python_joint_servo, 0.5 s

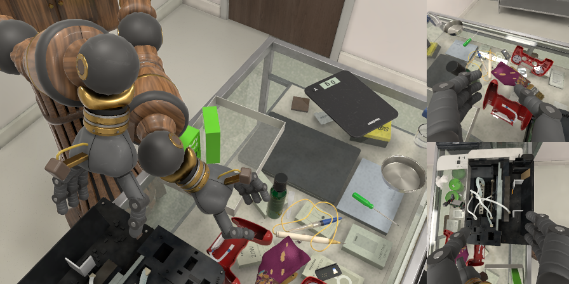R joints 85 -18 34 -26 -109 156, 772 -114 304, 25 -33 -91, -85 -52 -5, 100, tips 0 -60 145, 23 58 147, 0 58 147, -23 58 147. L joints 71 -20 26 -47 -83 150, 821 134 145, 41 54 -73, 71 -69 -12, 57, tips 0 38 145, 23 -37 146, 0 -37 146, -23 -37 146. Torso joints 815. Camera 1135 -135 868, -54 32 -78, 51 86 0
right.servo_j([1.477, -0.307, 0.601, -0.450, -1.895, 2.720])
right.gripper.move(0.100)
right.move_thumb(0.000, -0.060, 0.145)
right.move_index(0.023, 0.058, 0.147)
right.move_middle(0.000, 0.058, 0.147)
right.move_ring(-0.023, 0.058, 0.147)
left.servo_j([1.247, -0.344, 0.445, -0.813, -1.452, 2.625])
left.gripper.move(0.057)
left.move_thumb(0.000, 0.038, 0.145)
left.move_index(0.023, -0.037, 0.146)
left.move_middle(0.000, -0.037, 0.146)
left.move_ring(-0.023, -0.037, 0.146)
torso.move(0.815)

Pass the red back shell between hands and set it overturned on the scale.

right.servo_j([1.485, -0.307, 0.593, -0.448, -1.895, 2.721])
left.servo_j([1.244, -0.345, 0.460, -0.813, -1.460, 2.616])
left.gripper.move(0.058)
left.move_thumb(0.000, 0.039, 0.145)
left.move_index(0.023, -0.037, 0.147)
left.move_middle(0.000, -0.037, 0.147)
left.move_ring(-0.023, -0.037, 0.147)
torso.move(0.773)
